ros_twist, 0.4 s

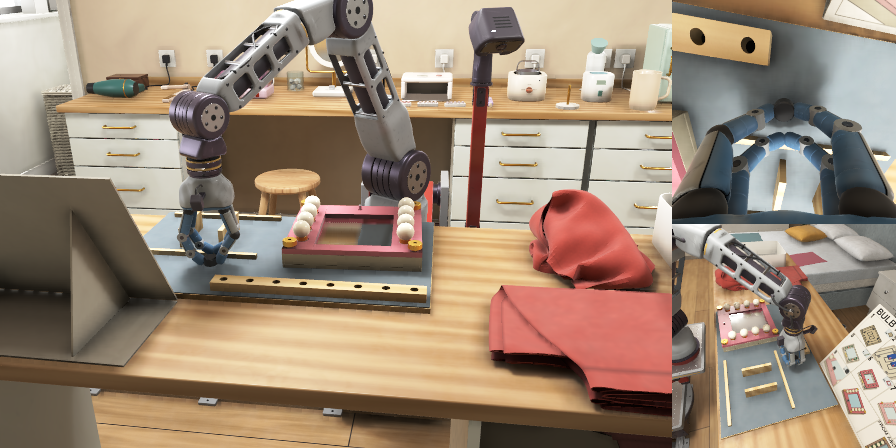R 773 -304 840, 2 0 -100, 17 -99 0, 17, tips 18 -16 146, 18 17 146, -18 6 142, -18 -6 142. Base. Camera 1786 86 1314, -92 -15 -37, -15 99 -2

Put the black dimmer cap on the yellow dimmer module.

twist: {linear: {x: -0.131, y: 0.127, z: 0.117}, angular: {x: 0.00, y: 0.00, z: 0.00}}
gripper: {position: 0.002}
thumb: {thumb_x: 0.000, thumb_y: -0.003, thumb_z: 0.001}
index: {index_x: 0.000, index_y: 0.005, index_z: 0.005}
middle: {middle_x: 0.000, middle_y: 0.004, middle_z: 0.004}
ring: {ring_x: 0.000, ring_y: -0.004, ring_z: 0.004}
cmd_vel: {linear: {x: 0.000, y: 0.000}, angular: {z: 0.000}}
